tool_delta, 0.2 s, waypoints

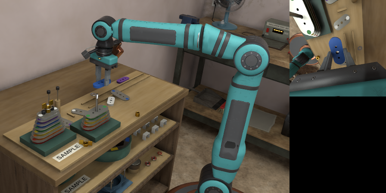R -110 624 1286, 0 100 1, -80 0 60, 35. Camera 772, 5 47 88, 99 -10 0

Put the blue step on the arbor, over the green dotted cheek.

R561456465501501498492
